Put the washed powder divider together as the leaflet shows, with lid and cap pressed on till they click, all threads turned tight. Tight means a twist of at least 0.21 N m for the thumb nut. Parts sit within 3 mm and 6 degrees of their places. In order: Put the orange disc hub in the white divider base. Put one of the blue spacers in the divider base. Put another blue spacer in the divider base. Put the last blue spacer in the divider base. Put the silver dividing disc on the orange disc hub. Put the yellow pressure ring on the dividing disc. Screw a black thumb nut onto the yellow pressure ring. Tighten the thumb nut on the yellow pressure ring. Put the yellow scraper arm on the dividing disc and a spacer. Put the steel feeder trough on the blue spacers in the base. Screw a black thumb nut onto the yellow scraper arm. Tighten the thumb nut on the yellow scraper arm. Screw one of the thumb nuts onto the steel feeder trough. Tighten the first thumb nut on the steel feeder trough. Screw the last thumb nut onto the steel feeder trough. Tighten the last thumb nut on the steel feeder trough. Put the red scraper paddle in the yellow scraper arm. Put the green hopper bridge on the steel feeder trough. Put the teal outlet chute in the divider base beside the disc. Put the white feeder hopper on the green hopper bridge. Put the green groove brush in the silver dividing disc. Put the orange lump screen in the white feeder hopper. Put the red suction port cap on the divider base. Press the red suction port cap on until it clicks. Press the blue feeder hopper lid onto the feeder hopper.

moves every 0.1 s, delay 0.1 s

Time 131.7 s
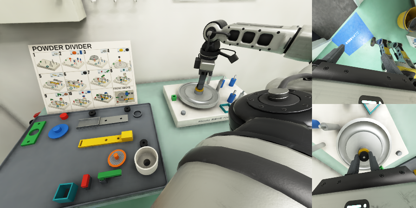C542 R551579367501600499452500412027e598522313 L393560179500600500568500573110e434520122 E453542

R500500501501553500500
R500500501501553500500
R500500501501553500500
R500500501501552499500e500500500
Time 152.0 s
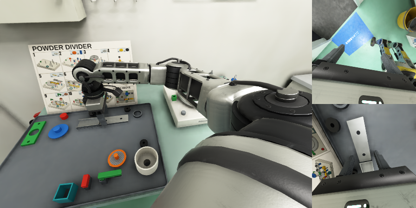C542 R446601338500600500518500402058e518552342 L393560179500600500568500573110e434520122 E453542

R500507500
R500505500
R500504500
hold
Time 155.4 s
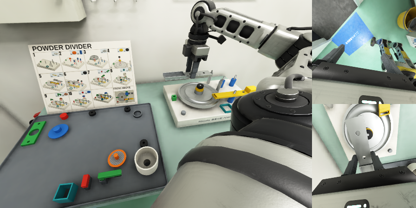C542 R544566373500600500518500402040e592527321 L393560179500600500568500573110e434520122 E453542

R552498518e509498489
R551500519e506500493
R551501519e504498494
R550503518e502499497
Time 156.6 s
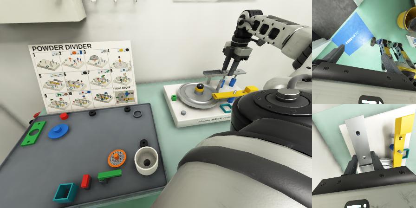C542 R588575389500600500517500402040e595526318 L393560179500600500568500573110e434520122 E453542

hold
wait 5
R500500500
R500501500500499500500
R499503500
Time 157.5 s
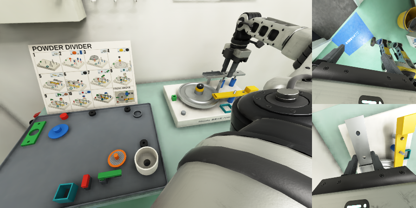C542 R588576389500600500518500402040e595526318 L393560179500600500568500573110e434520122 E453542

R499504500
R500505500
R500505500
R500505500
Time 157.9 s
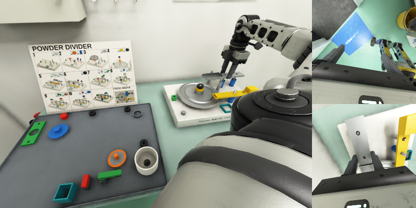C542 R588578389500600500518500402040e595526318 L393560179500600500568500573110e434520122 E453542

R500504500
R500504500
R500505499
R500505499
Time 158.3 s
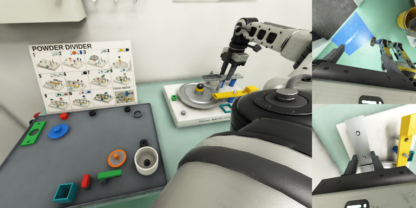C542 R588580389500600500518500402040e595526317 L393560179500600500568500573110e434520122 E453542

R500505500
R500505500
R500505500
R500504500
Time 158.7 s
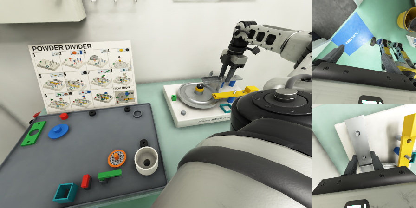C542 R588583389500600500518500402040e595526317 L393560179500600500568500573110e434520122 E453542

R500502500
R500501500
hold
hold
R500501500500500500510
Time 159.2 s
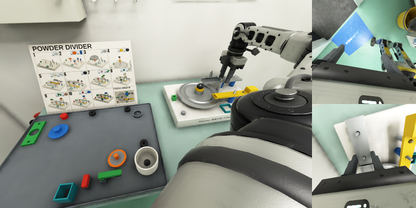C542 R588583389500600500518500402040e595527318 L393560179500600500568500573110e434520122 E453542

R500501500500500500509
hold
hold
R500495500
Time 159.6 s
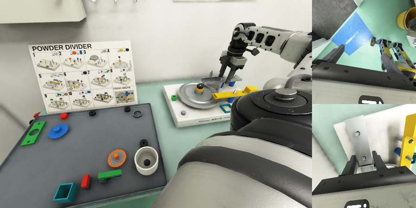C542 R588584389500600500518500402049e595527317 L393560179500600500568500573110e434520122 E453542

R499487499
R495479496500499500500
R489474492
R482475485500497500500
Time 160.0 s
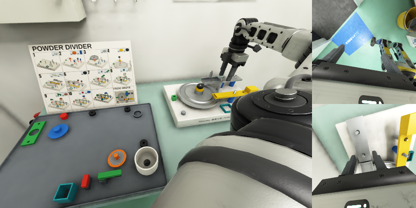C542 R586577388500600500519500402049e596525316 L393560179500600500568500573110e434520122 E453542

R474480478500494500500e508499489
R466487473500491500500
R461494469500489500500
R459499467500488500500
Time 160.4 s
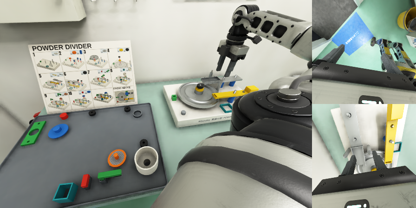C542 R574569378500600500529500404049e600524310 L393560179500600500568500573110e434520122 E453542

R459503467499487500500
R459505467499487501500e502502497
R458505467499487501500e501505500
R459507467500487501500
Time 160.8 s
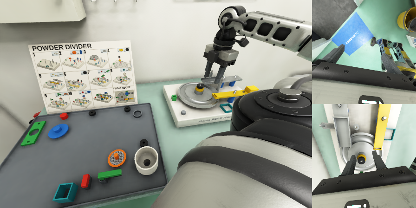C542 R556570363501600500547500412049e601525308 L393560179500600500568500573110e434520122 E453542

R459510467500487500500
R459513467499488500500
R460514468499488501500
R460515468499488501500
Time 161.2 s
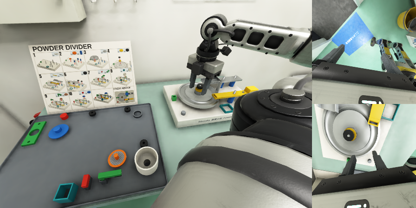C542 R538575349501600500563500422049e599525312 L393560179500600500568500573110e434520122 E453542

R460515468499488500500
R460515468500487500500
R461515469500487501500
R461515468499488501500
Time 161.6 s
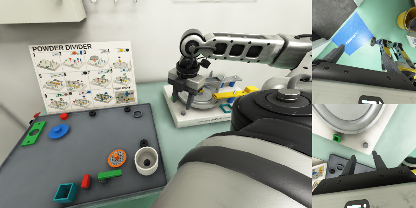C542 R521582335501600500577500436049e590529324 L393560179500600500568500573110e434520122 E453542

R461514468499488500500
R461514469500488500500
R460515469500488501500
R463515470500490501500e449519524
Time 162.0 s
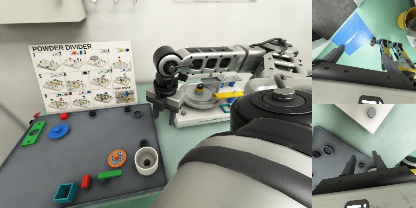C542 R503588321501600500587500451049e570539338 L393560179500600500568500573110e434520122 E453542

R468513474500492500500
R476513481500495500500
R486515488
R493514494
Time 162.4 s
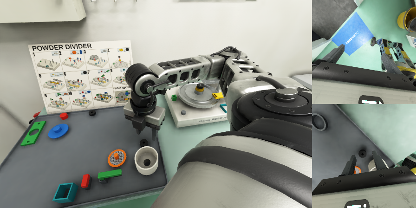C542 R491594311501600500592499460049e554544344 L393560179500600500568500573110e434520122 E453542

R497511498
R499506499
R500502500
hold
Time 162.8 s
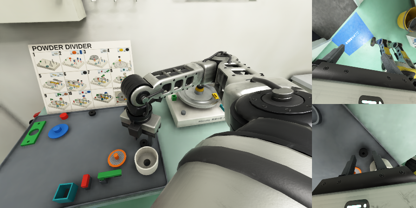C542 R489598310500600500592500460049e553546344 L393560179500600500568500573110e434520122 E453542

hold
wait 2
R500503501
R500507502
R500510502
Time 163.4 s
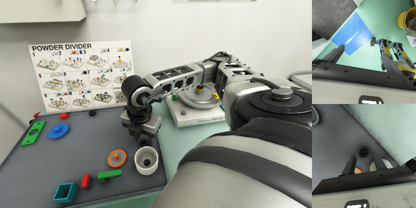C542 R489599310500600500592500460049e553546344 L393560179500600500568500573110e434520122 E453542

R500510500
R500508500
R500505500
hold
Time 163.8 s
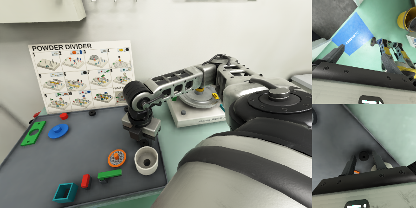C542 R489603311500600500592500460049e554548343 L393560179500600500568500573110e434520122 E453542

hold
R500500500500500501467
hold
hold
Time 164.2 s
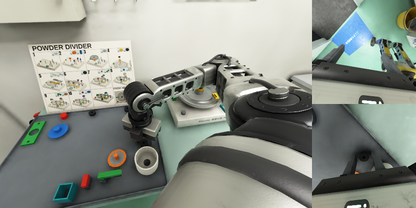C542 R489603311499600500592501460029e554548343 L393560179500600500568500573110e434520122 E453542

hold
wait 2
R500491500
R502482501
R508478505
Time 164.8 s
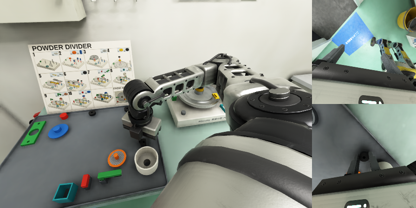C542 R490599311499600500592501460028e554546343 L393560179500600500568500573110e434520122 E453542

R516479508
R527480514500499499500
R537481519
R542482521500499500500
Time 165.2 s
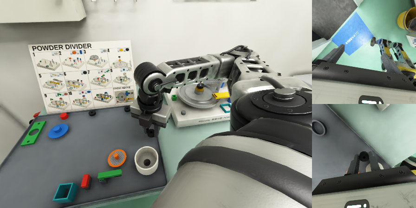C542 R501590316500600500592500461028e570538339 L393560179500600500568500573110e434520122 E453542

R544482522500499500500
R545482522500499499500
R546483523500498499500
R546485524
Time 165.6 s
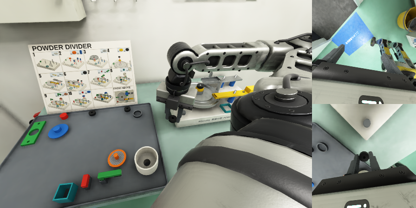C542 R521582326500600500593500463028e593528321 L393560179500600500568500573110e434520122 E453542

R546487524500499500500e531487454
R546487523500499500500e524491457
R547487523500498499500e519495462
R547487523500498499500
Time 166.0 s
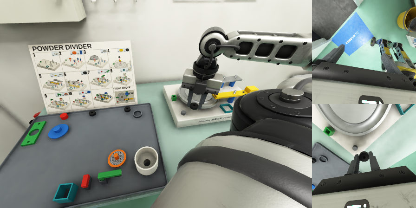C542 R541577336500600500594500465028e604523302 L393560179500600500568500573110e434520122 E453542

R547488524
R547488524500499499500
R546488523500498499500
R546488524e503501490
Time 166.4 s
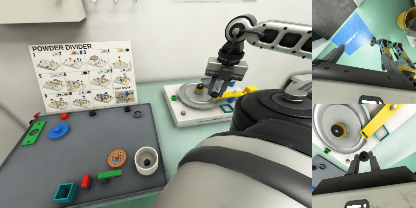C542 R562571347500600499594500466028e607522292 L393560179500600500568500573110e434520122 E453542

R546489524501498500500
R542491521
R536493518500499499500
R527498514
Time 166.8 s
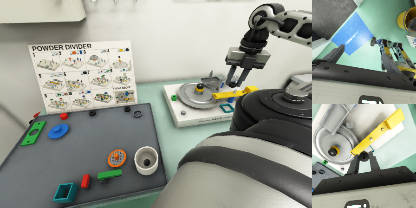C542 R580567356500600499595500468028e608521290 L393560179500600500568500573110e434520122 E453542

R519504510
R512510506
R506514503
R502513502
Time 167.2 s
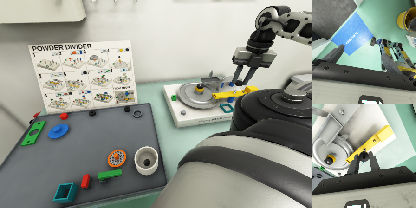C542 R586571359500600499595499468028e608521291 L393560179500600500568500573110e434520122 E453542

R501509501e501505499
R500505500
hold
hold
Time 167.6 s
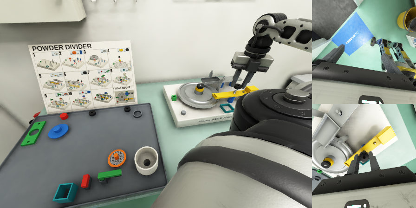C542 R586573359500600500595499468028e608523291 L393560179500600500568500573110e434520122 E453542

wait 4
R500501500
R501503499
R501504499
R500504500
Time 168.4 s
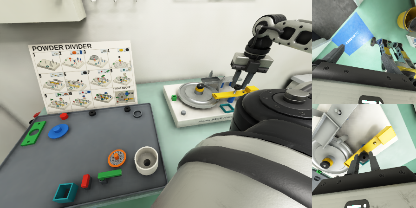C542 R587575359500600499595499468028e608523290 L393560179500600500568500573110e434520122 E453542

R500505500
R500505500
R500504500
R500504500
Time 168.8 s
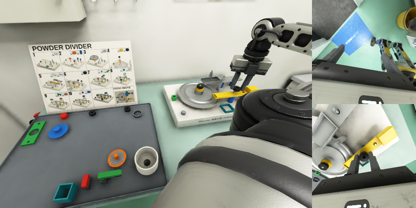C542 R587577359500600499595499468028e608523290 L393560179500600500568500573110e434520122 E453542

R500504500
R500505500
R500504500
R500503500
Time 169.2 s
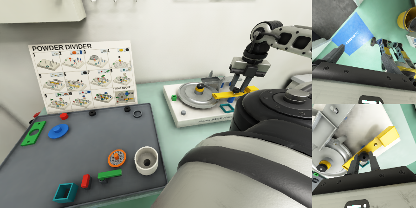C542 R587579359500600499595500468028e608523290 L393560179500600500568500573110e434520122 E453542

hold
hold
R500502500500503500500
R500501500500519500500
R500501500500537500500
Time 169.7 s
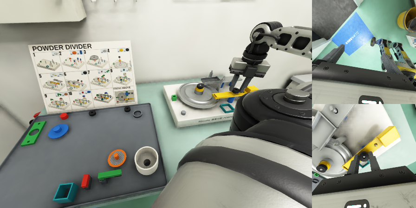C542 R587579359500600500593500463028e608523290 L393560179500600500568500573110e434520122 E453542

R500501500500545500500
R500501500500546500500
R499501500500546500500
R499501500500547499500
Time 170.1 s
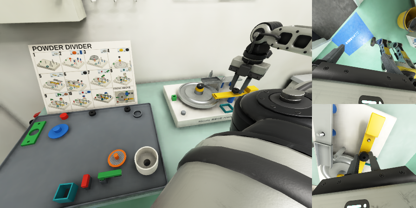C542 R587579359500600500558500419028e608521290 L393560179500600500568500573110e434520122 E453542

R499501501500547499500
R499500501500546500500
R499500501501546500500
R499500501501546500500
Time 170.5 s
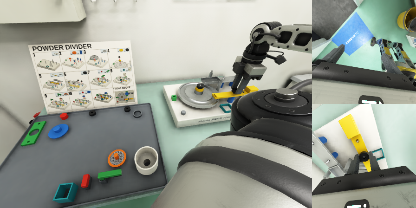C542 R587579358501600499483499401028e607516290 L393560179500600500568500573110e434520122 E453542

R499500501501546500500
R499501502501547500500
R499501502501547500500
R499501502501546500500
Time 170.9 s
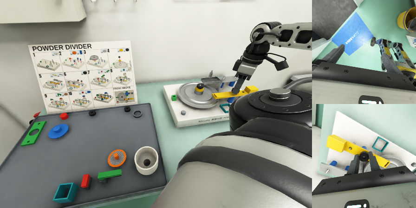C542 R587579358500600499423500436028e606513290 L393560179500600500568500573110e434520122 E453542

R500500502501546499500
R500500502501546499500
R500501502501546499500
R500501502501546499500
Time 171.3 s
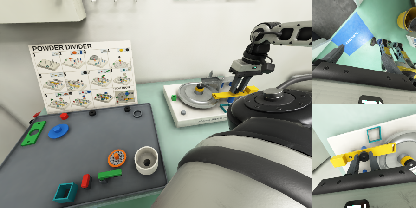C542 R587579358500600499400500500028e605508291 L393560179500600500568500573110e434520122 E453542

R500501502500547499500
R501501502500547499500
R501501502500546499500
R501500502500546499500
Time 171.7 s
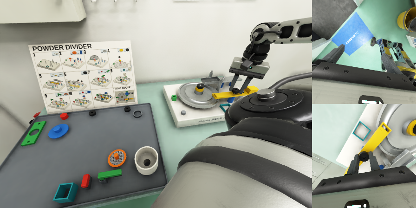C542 R586579358500600500424500565028e603504291 L393560179500600500568500573110e434520122 E453542

R501500502500547499500
R501501502500547499500
R501501502500546499500
R501502501500546499500
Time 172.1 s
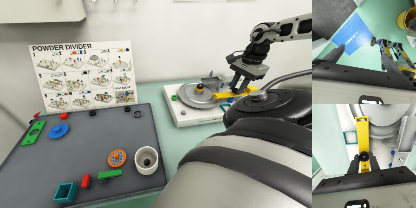C542 R586579359500600500484500599028e600498293 L393560179500600500568500573110e434520122 E453542

R502502501500546499500
R501501501500546500500
R501501501500547500500
R501501501500542499500
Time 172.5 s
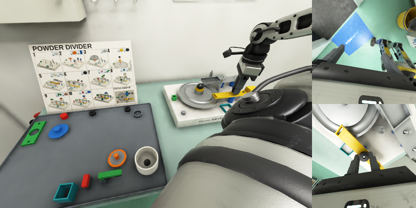C542 R586579359500600500551500586028e595493295 L393560179500600500568500573110e434520122 E453542

R501501500500525499500
hold
R501501500500501500500
hold
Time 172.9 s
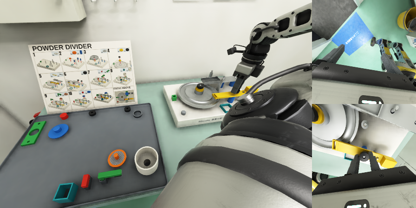C542 R586579359500600500575500566028e594491295 L393560179500600500568500573110e434520122 E453542

R501501500500500500510
R501501500500500500508
hold
hold
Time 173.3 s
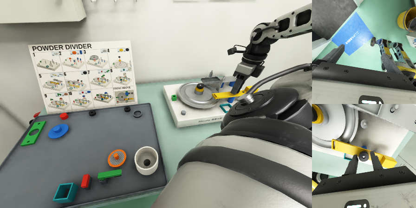C542 R587579359500600500575500566036e594491295 L393560179500600500568500573110e434520122 E453542

R500500500500495500500
R500500500500475500500e508509497
R500500500500455500500
R500500500500446500500
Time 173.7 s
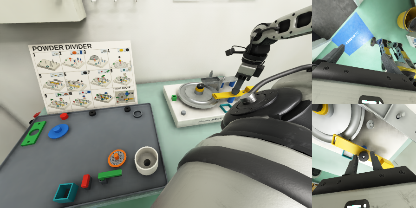C542 R587579359500600500547500588036e596494294 L393560179500600500568500573110e434520122 E453542

R500500500500445500500
R499500500500445500500e509515496
R500500501500445500500
R500500500500445500500
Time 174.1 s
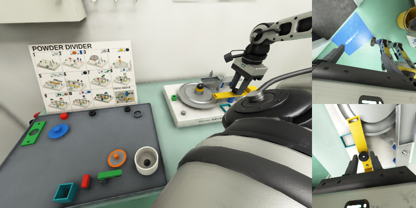C542 R587579359500600500466500594036e600500292 L393560179500600500568500573110e434520122 E453542

R500500500500446500500
R500500500500446500500e507513498
R500500500500445500500
R500501500500445500500
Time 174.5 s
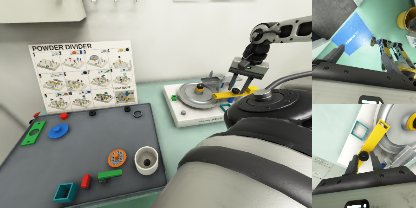C542 R587579359500600500408500539036e603505291 L393560179500600500568500573110e434520122 E453542

R500500500500445500500
R500500500499445500500e505512499
R500500500499446500500
R500500500500446500500
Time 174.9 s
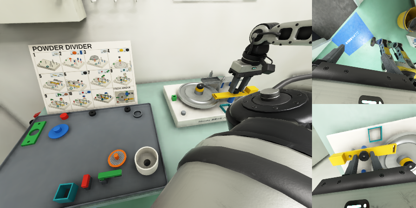C542 R587579359500600500409500459036e605509291 L393560179500600500568500573110e434520122 E453542

R500500500500445500500
R500500500500445501500e503510499
R500500500500445501500
R500500500500445500500
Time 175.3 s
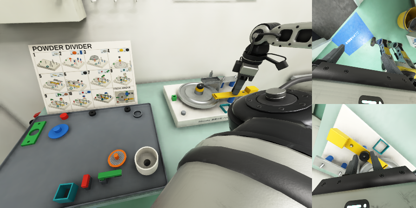C542 R587579359500600500469500405036e606512290 L393560179500600500568500573110e434520122 E453542

R500500500500445500500e502508500
R500500500499445500500
R500500500500446500500
R500500500500446500500e502507500
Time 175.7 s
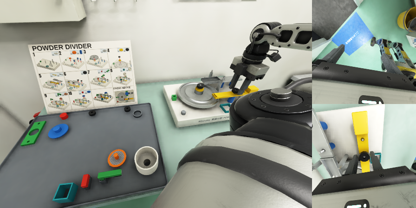C542 R587579359500600500549500413036e607515290 L393559179500600500568500573110e434520122 E453542

R500500500500445500500
R500500500500445500500
R500500500500450500500
R500500500500470500500e501505500
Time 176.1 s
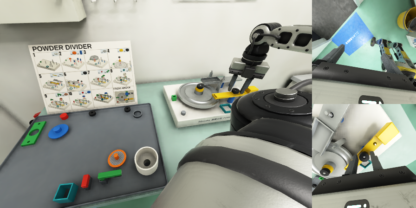C542 R587579359500600500597500475036e607517290 L393560179500600500568500573110e434520122 E453542

hold
hold
R500500500500500500479
hold
